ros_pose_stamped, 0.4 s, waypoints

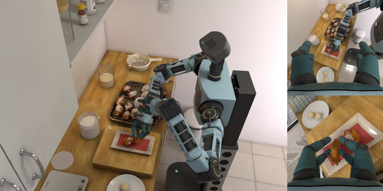R 428 160 1033, 30 59 -75, 71 -67 -24, 18, tips 18 -17 131, 19 17 131, -19 17 131, -19 -17 131. L 345 265 1383, 24 -73 -64, -97 -22 -11, 112, tips 19 66 131, 19 -66 131, -19 -66 131, -19 66 131. Base. Camera 342 1108 2219, 5 -73 -68, -100 -8 1
right_pose: {position: {x: 0.4283, y: 0.1597, z: 1.0333}, orientation: {x: -0.873, y: -0.332, z: -0.264, w: 0.238}}
right_gripper: {position: 0.0176}
right_thumb: {thumb_x: 0.0185, thumb_y: -0.0170, thumb_z: 0.1314}
right_index: {index_x: 0.0186, index_y: 0.0168, index_z: 0.1313}
right_middle: {middle_x: -0.0186, middle_y: 0.0169, middle_z: 0.1305}
right_ring: {ring_x: -0.0186, ring_y: -0.0171, ring_z: 0.1309}
left_pose: {position: {x: 0.3453, y: 0.2649, z: 1.3829}, orientation: {x: 0.691, y: -0.584, z: 0.362, w: 0.225}}
left_gripper: {position: 0.1117}
left_thumb: {thumb_x: 0.0186, thumb_y: 0.0661, thumb_z: 0.1310}
left_index: {index_x: 0.0186, index_y: -0.0662, index_z: 0.1310}
left_middle: {middle_x: -0.0186, middle_y: -0.0662, middle_z: 0.1310}
left_ring: {ring_x: -0.0186, ring_y: 0.0661, ring_z: 0.1310}
base: {forward: 0.0000, left: 0.0000, turn_left: 0.000}

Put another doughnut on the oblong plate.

right_pose: {position: {x: 0.4293, y: 0.1688, z: 0.9986}, orientation: {x: -0.873, y: -0.332, z: -0.265, w: 0.239}}
right_gripper: {position: 0.0177}
right_thumb: {thumb_x: 0.0185, thumb_y: -0.0161, thumb_z: 0.1307}
right_index: {index_x: 0.0186, index_y: 0.0171, index_z: 0.1313}
right_middle: {middle_x: -0.0186, middle_y: 0.0149, middle_z: 0.1305}
right_ring: {ring_x: -0.0186, ring_y: -0.0141, ring_z: 0.1293}
left_pose: {position: {x: 0.3455, y: 0.2647, z: 1.3832}, orientation: {x: 0.691, y: -0.584, z: 0.362, w: 0.224}}
base: {forward: 0.0001, left: -0.0002, turn_left: -0.001}
